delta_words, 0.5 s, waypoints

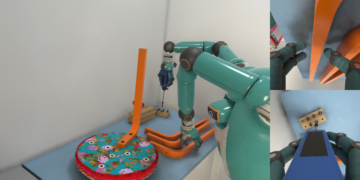R 221 433 1580, -2 100 3, 65 3 -76, 36, tips 0 -25 145, 12 28 146, -12 28 147. L 328 630 1150, 29 88 37, -78 0 62, 34, tips 0 26 145, 12 -25 147, -12 -25 147. Base. Camera 663, 2 30 95, 100 -7 0

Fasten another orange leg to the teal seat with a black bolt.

R up 1 close 15t500529487i500475491m500476492 L down 10 tipaway 0 close 2t500497500i500503500m500502500 B500500500
